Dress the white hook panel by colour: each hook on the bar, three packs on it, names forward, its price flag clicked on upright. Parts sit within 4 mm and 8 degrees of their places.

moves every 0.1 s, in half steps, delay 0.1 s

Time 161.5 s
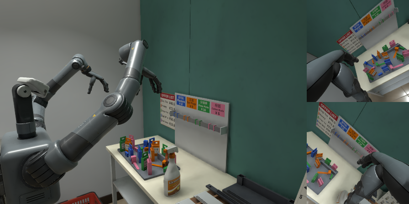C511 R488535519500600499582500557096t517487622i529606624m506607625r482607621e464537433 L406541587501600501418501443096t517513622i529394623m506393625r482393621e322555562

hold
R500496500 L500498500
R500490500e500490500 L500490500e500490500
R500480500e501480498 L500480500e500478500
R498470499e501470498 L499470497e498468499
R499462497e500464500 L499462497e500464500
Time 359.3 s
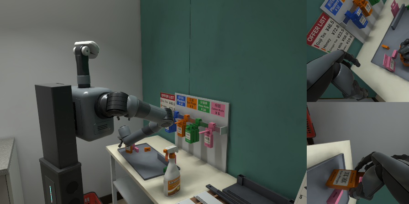C511 R446642622541570559425489566030t516513623i526576625m506544571r487540563e511572531 L435606661499598519400500493044t516494624i527413625m506456575r487460566e328543623

R510448495m500500497r500500497
R527438486500504500500
R552438476500510500500t502511499m500500497r500501497e539444467
R580450465498514499500e544446447
R597458456498516499500m500500497r500501498e544452428
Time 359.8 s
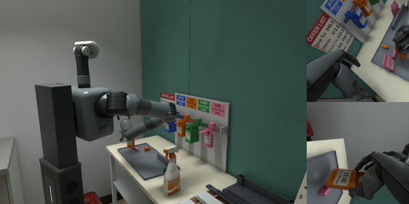C511 R454628618543570557429488569030t516513624i526575625m506544566r487541558e519560524 L435606661499598519400500493044t516494624i527413625m506456575r487460566e328543623

R599462453500516500500e540454419
R599462453500516500500e534452413
R600462456500516500500m500501499r500501499e525454412
R600460456501518498500e517454414
R601462454501518498500e510456410
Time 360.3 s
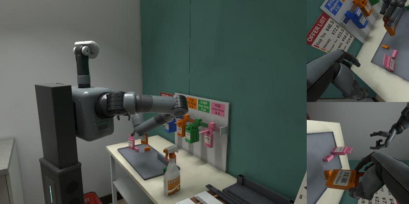C511 R482617606551570549440488579031t516513624i526575625m506544564r486542557e527548501 L435606661499598519400500493044t516494624i527413625m506456575r487460566e328543623

R601462454498516499500e500454411
R601462454498516499500e494454414
R599464457500518500500e489458423
R597464461500516500500
R588472474500512500500
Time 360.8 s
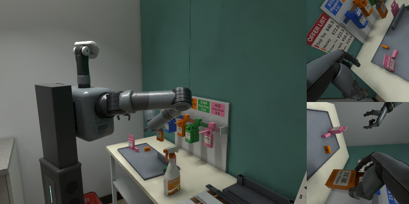C511 R509607593558570541453488587031t516513624i526575625m506545563r486543556e526536478 L435606661499598519400500493044t516494624i527413625m506456575r487460566e328543623

R577480493500508500500
R561490507500506500500
R543496514
R523500512
R509500505
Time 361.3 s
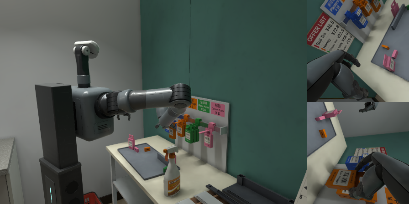C511 R526603593561570537458488590031t516513624i526575625m506545563r486543556e525534475 L435606661499598519400500493044t516494624i527413625m506456575r487460566e328543623

hold
hold
R501500503
R504500505501502498500
R511498509501504498500
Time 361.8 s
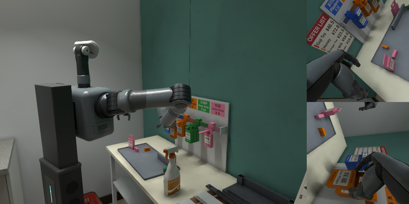C511 R526603594561570537458488590031t516513624i526575625m506545563r486543556e525535476 L435606661499598519400500493044t516494624i527413625m506456575r487460566e328543623

R516498512500504500500
R526496518
R534498521501502498500t503511499
R527502517
R514504508
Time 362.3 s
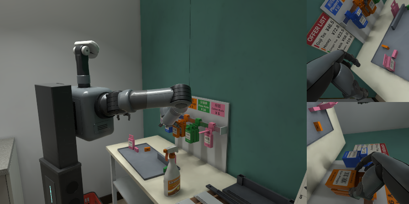C511 R533603598563569536461488591031t517513624i526575625m506545563r486543556e526536479 L435606661499598519400500493044t516494624i527413625m506456575r487460566e328543623

R505502503
hold
hold
hold
R500500500499500502500t501508499i499492499
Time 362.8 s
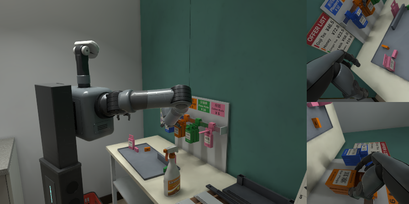C511 R534603599563569536460488591031t517513624i526575625m506545563r486543556e526536479 L435606661499598519400500493044t516494624i527413625m506456575r487460566e328543623

Rt501503500i500497500
Rt500499500i500501500
Rt500499500i500501500
Rt500498500i500502500
Rt500498500i500502500
R498500499t500495500i500507500m500500502r500499502 L497500501
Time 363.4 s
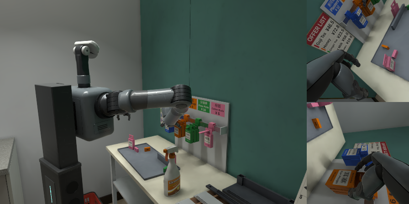C511 R534603599562570536461488591035t517510624i526578625m506545563r486543556e526536480 L435606661499598519400500493044t516494624i527413625m506456575r487460566e328543623

R485498491t500495500i501508500m500499506r500499505 L483498508498496499500
R470498484t500501500i500502500m500498507r500499505 L461496518497490498500
R448506489499506502500i500499500m500499507r500499506e501498505 L427494535496484500500
R431516502500512504500m500500505r500499505e506504536 L401492547493478500500
R418532530496522510500m500501504r500499504 L391490553491476499500
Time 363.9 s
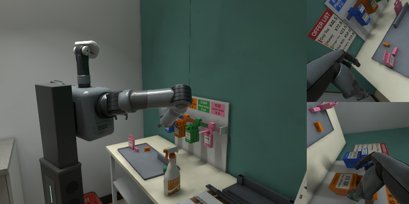C511 R524605597562571533465488593037t517509624i527583625m506543572r487541564e526536481 L420605667498599515402500482044t516494624i527413625m506456575r487460566e323532616

R417548555494532513500 L393492552492476498500
R418554565494538517500r500500501 L418496542494480499500
R423554565495542520500e486550639 L447496529496488500500
R431552559496546521500e471552628 L474498512497494501500
R437546553499548521500e461554614 L492498502
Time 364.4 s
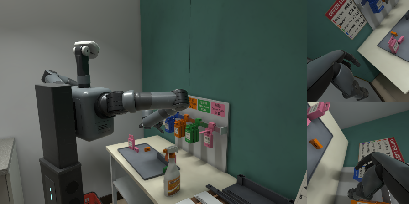C511 R505618610558581510497490599037t517510624i527583625m506544575r487540566e525548515 L402604676497599510405501468044t516494624i527413625m506456575r487460566e321519609

R444544546500552523500e455554597
R453544542503554525500e453558577
R464538536508558526500e453554562
R471538529510560525500
R476536523513562524500
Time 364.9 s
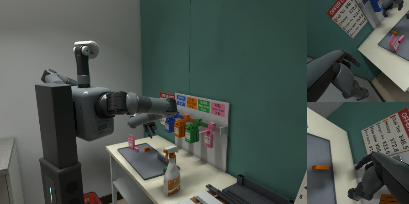C511 R491631621534593486553493584037t517510624i527583625m506544575r487540566e512563535 L402604676497599510405500468044t516494624i527413625m506456575r487460566e321519609

R479534520518564525500
R481534516520564524500e458548523
R482534515522564521500e459540522
R482536515526564516500
R483540513525560513500
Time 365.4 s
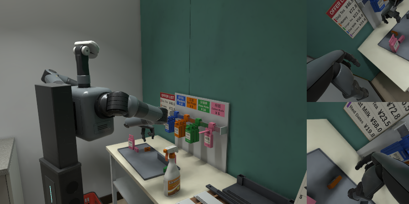C511 R485639626508599491590497543037t517510624i527583625m506544575r487540566e500576541 L402604676497599510405500468044t516494624i527413625m506456575r487460566e321519609

R488546509518542509500
R495550504510520504500
R499532502504506500500
R500512500
R500500500
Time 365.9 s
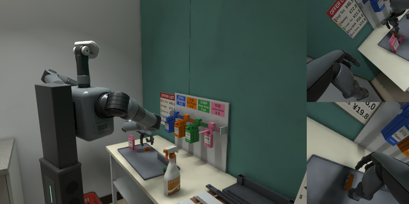C511 R482650628501600501598498517037t517510624i527583625m506544575r487540566e493583542 L402604676497599510405500468044t516494624i527413625m506456575r487460566e321519609

hold
hold
hold
R500508500
R500516500
R500528500
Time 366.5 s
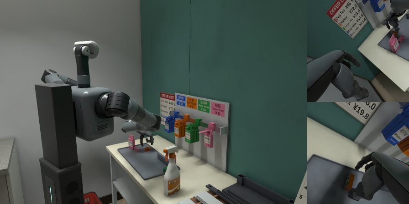C511 R482651628502600501598498518037t517510624i527583625m506544575r487540566e493583542 L402604676497599510405500468044t516494624i527413625m506456575r487460566e321520609

R500536500t500502500i500497500
R500534500t500507500i499492500
R501522498t500511500i499488500e493502503
R501510498t500510500i499488500e500498504
R500502500t500509500i500494500
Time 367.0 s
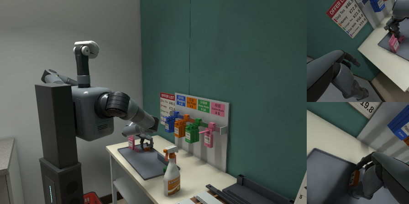C511 R482658628502600501598498518026t517517624i526574625m506544575r487540566e490585543 L402604676497599510405500468044t516494624i527413625m506456575r487460566e321519609

Rt500506499i499491498m500500499r500500499
Rt502517496i499481494m500500497r500500497
Rt503525493i498473490
Ri498475491m500500497r500500497
R498496499t504529493i498473491m500500497r500500497
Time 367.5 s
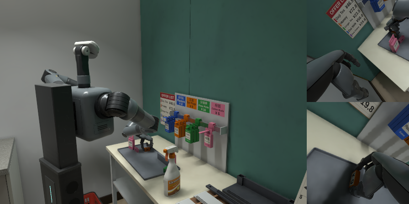C511 R482659628502600501598498518023t515517623i526571624m506544572r487540564e491585543 L402604676497599510405500468044t516494624i527413625m506456575r487460566e321520609

R499478497t505529493m500500497r500500497
R504456498500498500500t506529493m500500497r500500497
R512436491500488500500
R521424480500472500500t507529493m500500497r500501497e567464466
R537424466500454500500e589454442
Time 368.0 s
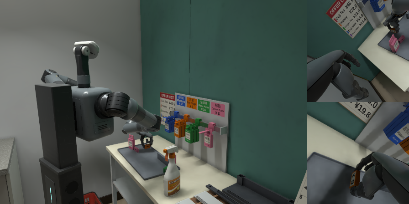C511 R484648626502600501597498524023t514518623i526571625m506544568r487540559e500580539 L401604676497599510405500468044t516494624i527413625m506456575r487460566e321520609

R549430455499440502500m500500497e599446418
R553434448497434501500r500501499e594438403
R553432448500430500500e581430395
R552432450500430500500t507529493m500501499r500501499
R552434450500432500500
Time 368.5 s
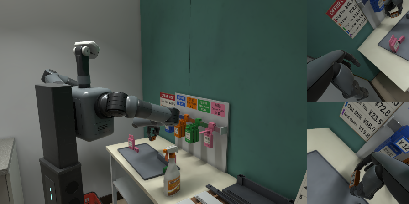C511 R497629614501600501568498573023t515518623i526571625m506544564r487542557e523563513 L402604676497599510405500468044t516494624i527413625m506456575r487460566e321520609

R552434450499432502500
R555434449499430502500
R555434449499430502500
R555434452499432502500
R552436457499438502500
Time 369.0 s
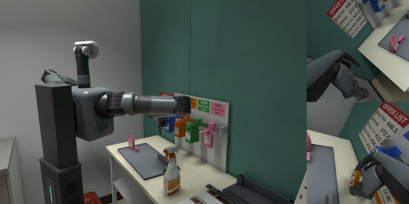C511 R510611600500600501510499599024t516517623i526571625m506545564r486543556e528542488 L402604676497599510405500468044t516494624i527413625m506456575r487460566e321520609

R549440462499442502500
R548450471499450502500
R551462486499462502500
R548476501499476502500e501492517
R538490514e503498523
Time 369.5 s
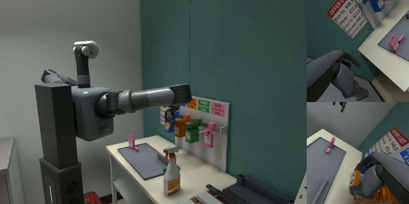C511 R524598593499600502466498594024t516517623i526571625m506545564r486543556e526533484 L402604676497599510405500468044t516494624i527413625m506456575r487460566e321520609

R525496513
R509500505
R502500501500500500500
hold
hold
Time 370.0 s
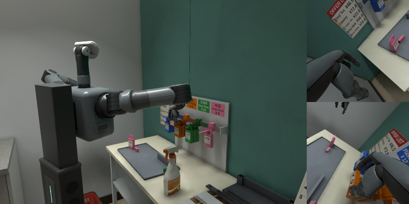C511 R528597595499600502464498593024t516517623i526571625m506545564r486543556e527534486 L401604676497599510405500468044t516494624i527413625m506456575r487460566e321520609

hold
R502502501
R503502502501502498500
R507502504
R509502505501502498500
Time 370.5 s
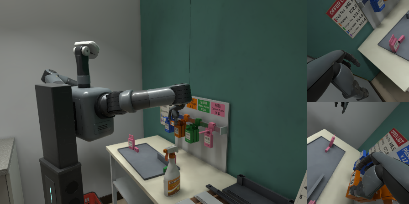C511 R529598595500600502465498594024t516517623i526571625m506545564r486543556e527534487 L402604676497599510405500468044t516494624i527413625m506456575r487460566e321520609

R507504507501502498500
R507502507
R509500505
R508500502
R506500501
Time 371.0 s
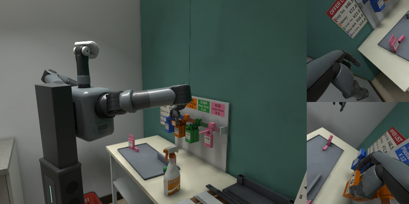C511 R531598597500600502466498594024t516517623i526571625m506545564r486543556e527535488 L402604676497599510405500468044t516494624i527413625m506456575r487460566e321520609

R503500502
R502500501
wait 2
R502500501
R503500502
R507500504
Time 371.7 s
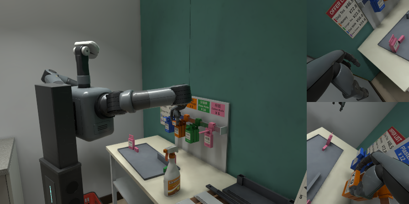C511 R532598597500600502466498594024t517517623i526571625m506545564r486543556e527535489 L402604676497599510405500468044t516494624i527413625m506456575r487460566e321520609

R510500506
R515498507
R518498509
R520500510
R520500510501502498500
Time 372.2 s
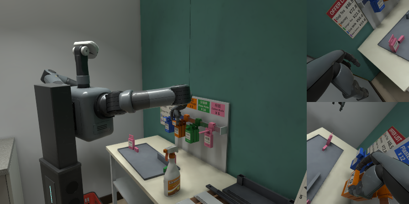C511 R532598598500600502465498594025t520517624i526571625m506545564r486543556e527536490 L401603676497599510405501468044t516494624i527413625m506456575r487460566e321520609

hold
hold
Rt500529493
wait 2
R515500507
R513500506
R510500504503502499500
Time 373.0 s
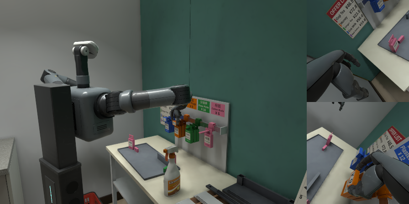C511 R533598598500600502465498594025t520517624i526570625m506545564r486543556e527536490 L401603676497599510405501468044t516494624i527413625m506456575r487460566e321520609

R504500500504502500500
R500500500
R498500499504500500500
R497500498
R496500500502500501500
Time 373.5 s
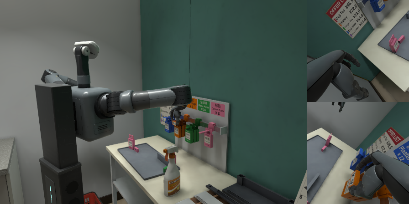C511 R532598597500600505466495594024t516517623i526571625m506545564r486543556e527535488 L402604676497599510405500468044t516494624i527413625m506456575r487460566e321520609

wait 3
Rt502515498i499486497
Rt501500500i500499500
Rt500499500i500501500
R498502499t500499500i500501500
Rt500499500i500502500
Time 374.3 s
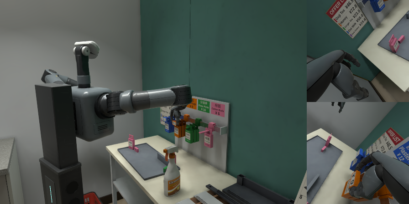C511 R531598597499600505466495594028t515515624i526572625m506545564r486543556e527535488 L402604676497599510405500468044t516494624i527413625m506456575r487460566e321520609

Rt501498500i500503500
Rt502493500i501509500m500499504r500499504
Ri501509500m500500506r500498506
R498498499t501497500m500500506r500498508
R486492492m500500506
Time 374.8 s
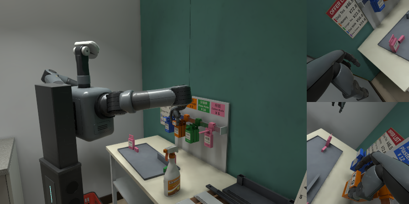C511 R531598597499600505466495594038t517508624i527582625m506545569r487540562e527535487 L402604676497599510405500468044t516494624i527413625m506456575r487460566e321520609

R472490485501500498500t500499500i500502500m500499505r500500504
R455504489507494485500t500497500i500504500
R442522500514488473500m500500502
R433536518518482467500r500500501
R428542533520480468500
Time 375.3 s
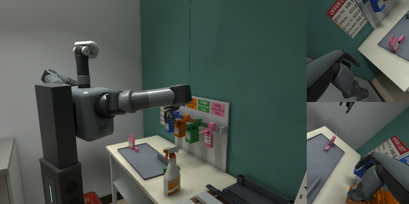C511 R519601597515598514458494590042t517506624i527586625m506544574r487540566e527535483 L401604676497599510405500468044t516494624i527413625m506456575r487460566e321520609

R415534547517484473500
R403518555514490481500e508544552
R398506560511492486500
R396502563509492489500
R396500563509494489500
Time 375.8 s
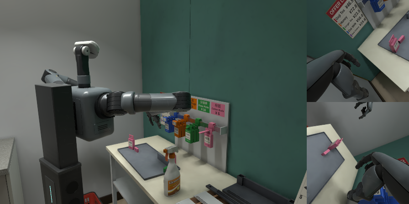C511 R494606612529592527447492584043t517506624i527586625m506544575r487540567e528547499 L402604676497599510405500468044t516494624i527413625m506456575r487460566e321520609

R397502561509494489500
R399502562509494489500
R397502561509494489500e467538592
R402504557509494489500e459532590
R408510554508494491500e454530582
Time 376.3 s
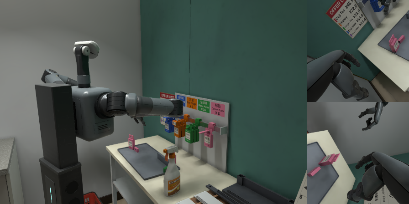C511 R467607629537586535442492581043t517506624i527586625m506544575r487540567e520558524 L402604676497599510405500468044t516494624i527413625m506456575r487460566e321519609

R420522547507494493500e454534568
R434532539508496495500e456536553
R453546527505498496500
R468558518504498498500
R482566510504498498500
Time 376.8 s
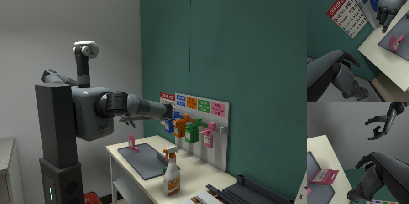C511 R451617639540582540439492579043t517506624i527586625m506544575r487540567e508568537 L401604676497599510405500468044t516494624i527413625m506456575r487460566e321519609

R492570505
R497556501
R501536498
R501518498
hold
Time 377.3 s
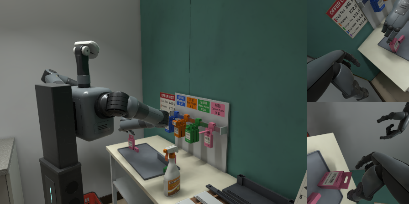C511 R450630639540582541438491578043t517506624i527586625m506544575r487540567e505576536 L402604676497599510405500468044t516494624i527413625m506456575r487460566e321519609

hold
hold
R500506500
R500514500
R500526500
R500536500
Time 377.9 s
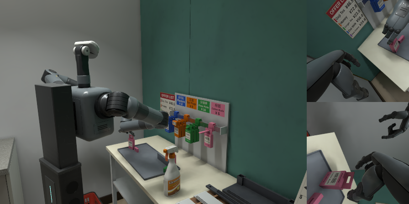C511 R450633639540582541438491578043t517506624i527586625m506544575r487540567e504578536 L402604676497599510405500468044t516494624i527413625m506456575r487460566e321520609

R501540498499500502500e492516498
R499540497t500502500i500498500
R500530500t500508500i499493500
R500518500t500511500i499489500
R500508500t500510500i499489500
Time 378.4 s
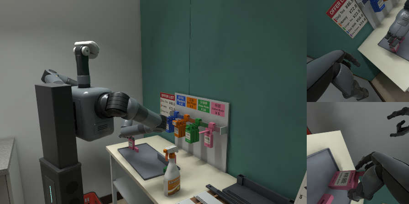C511 R450642639540582541438491578031t517513624i526579625m506544575r487540567e502582535 L402604676497599510405500468044t516494624i527413625m506456575r487460566e321520609

Rt500508500i499495500
Rt501499500i500497499
Rt501503500i499493499m500500498r500500498
Rt501507499i499490498m500500497r500500497
Rm500500497r500500497
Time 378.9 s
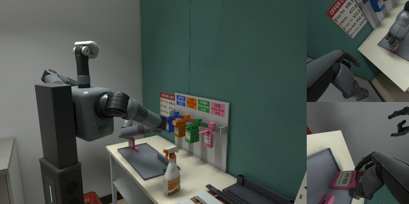C511 R449642639540582541438491578031t516513624i526577625m506544573r487540565e501583535 L402604676497599510405500468044t516494624i527413625m506456575r487460566e321520609

R501498498t502512499i499489499m500500497r500500497
R501486498i499489499m500500497r500500497
R500468500m500500497r500500497
R500442500i499489498m500500497r500500497
R504420498e525450508
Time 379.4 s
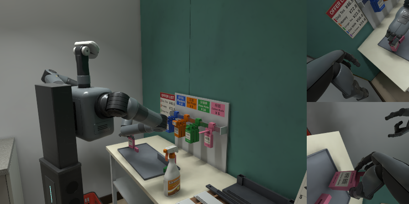C511 R450635639540582541438491578030t516513624i526576625m506544568r487540560e504579535 L402604676497599510405500468044t516494624i527413625m506456575r487460566e321520609

R512414488m500500497r500501497
R524422477500502500500
R538436460t502511499m500500497
R552450445500504500500m500501498r500501499
R569466430500506500500e553470425
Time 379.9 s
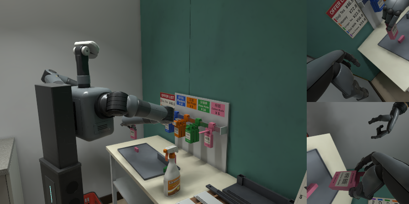C511 R457616631540582541439491579030t516513624i526576625m506544564r487542557e515568528 L401604676497599510405500468044t516494624i527413625m506456575r487460566e321520609

R579478417498506499500e555466407
R586486409498506499500e549470389
R590490407500508500500e539466383
R592490406500508500500
R590490407498506499500
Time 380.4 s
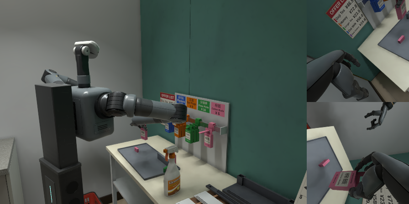C511 R480611607543582538444491583031t516513624i526576625m506545564r487542557e526558499 L402604676497599510405500468044t516494624i527413625m506456575r487460566e321520609

R590490407498506499500
R591490405500508500500
R591490405500508500500
R591490405497506501500
R591490408497506501500
